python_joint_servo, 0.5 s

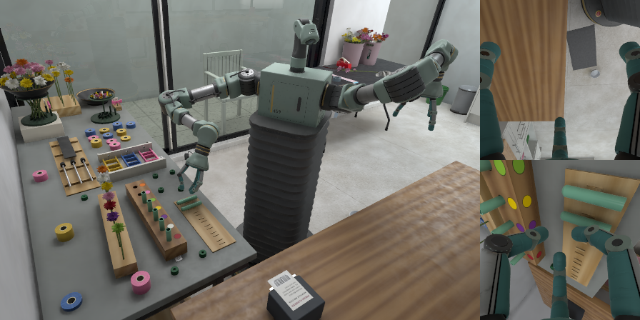R joints 71 53 -92 126 65 -96 -15, 503 -248 95, 55 -7 -83, -45 81 -37, 34, tips 0 -25 147, 21 13 147, -22 12 146. L joints 119 29 46 124 12 120 64, 48 503 406, 0 0 -100, 0 -100 0, 142, tips 0 82 147, 71 -41 147, -71 -41 147. Torso joints 396. Base. Camera 1363 370 858, -78 -36 -51, -44 90 4
right.servo_j([1.232, 0.919, -1.608, 2.198, 1.134, -1.668, -0.266])
right.gripper.move(0.034)
right.move_thumb(0.000, -0.025, 0.147)
right.move_index(0.021, 0.013, 0.147)
right.move_middle(-0.022, 0.012, 0.146)
left.servo_j([2.075, 0.498, 0.801, 2.168, 0.202, 2.101, 1.112])
left.gripper.move(0.142)
left.move_thumb(0.000, 0.082, 0.147)
left.move_index(0.071, -0.041, 0.147)
left.move_middle(-0.071, -0.041, 0.147)
torso.move(0.396)
base.move(0.000, 0.000, 0.000)

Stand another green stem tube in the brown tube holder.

right.servo_j([1.251, 0.664, -1.816, 2.166, 1.248, -2.106, -0.305])
right.gripper.move(0.033)
right.move_index(0.022, 0.012, 0.147)
left.servo_j([2.078, 0.499, 0.799, 2.168, 0.202, 2.099, 1.110])
